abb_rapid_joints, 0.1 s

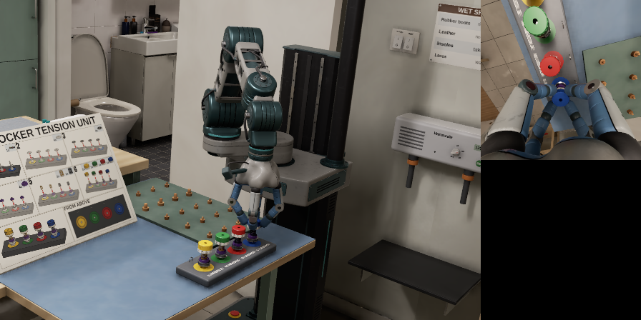R joints 31 -81 30 92 0 58 -160, 476 235 85, -1 0 -100, -87 -49 1, 27, tips 0 -23 157, 23 0 157, 0 23 157, -24 0 157. Torso joints 586. Base. Camera 1753 1059 722, -78 -54 -31, -59 80 9
MoveAbsJ [31.2,-80.5,29.7,92.3,-0.3,58.2,-159.5], vmax, fine, tool0;
g_MoveTo 26.9;
Set_thumb [0.0,-23.0,157.5];
Set_index [22.6,0.0,157.2];
Set_middle [0.0,22.9,157.4];
Set_ring [-23.5,0.0,157.3];
Set_torso [586.1];
Set_base [0.0,0.0,0.0];

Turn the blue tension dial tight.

MoveAbsJ [33.6,-83.0,31.2,90.1,-0.4,59.0,-142.8], vmax, fine, tool0;
g_MoveTo 12.1;
Set_thumb [0.0,-18.5,155.9];
Set_index [16.1,0.0,154.8];
Set_middle [0.0,17.5,155.1];
Set_ring [-18.0,0.0,154.6];
